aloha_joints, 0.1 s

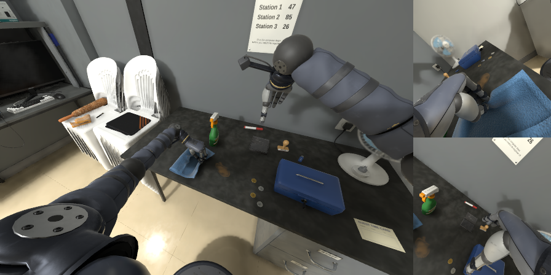R joints 96 9 -70 80 57 -97 63, 610 21 380, 0 0 -100, 100 0 0, 96, tips 15 -12 123, 21 106 124, 4 106 125, -13 107 122, -28 104 102. L joints 44 33 -29 48 99 -90 -93, 566 261 33, -4 -33 -94, -3 95 -33, 0, tips 13 -34 124, 24 -48 125, 4 -48 125, -10 -41 57, -22 -41 52. Torso joints 637. Camera 127 35 637, 69 31 -66, 41 -91 0
[0.768, 0.570, -0.513, 0.844, 1.725, -1.575, -1.629, 0.00, 0.013, -0.034, 0.124, 0.024, -0.048, 0.125, 0.004, -0.048, 0.125, -0.010, -0.041, 0.057, -0.022, -0.041, 0.052, 1.679, 0.166, -1.223, 1.389, 1.001, -1.690, 1.093, 1.00, 0.015, -0.012, 0.123, 0.021, 0.106, 0.124, 0.004, 0.106, 0.125, -0.013, 0.107, 0.122, -0.028, 0.104, 0.102, 0.637]

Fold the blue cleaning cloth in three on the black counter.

[0.802, 0.554, -0.460, 0.679, 1.798, -1.661, -1.776, 0.00, 0.017, -0.053, 0.117, 0.020, -0.038, 0.120, 0.005, -0.038, 0.119, -0.010, -0.041, 0.057, -0.021, -0.042, 0.051, 1.679, 0.166, -1.223, 1.390, 1.001, -1.690, 1.094, 1.00, 0.015, -0.012, 0.123, 0.021, 0.106, 0.124, 0.004, 0.106, 0.125, -0.013, 0.107, 0.122, -0.028, 0.104, 0.102, 0.638]
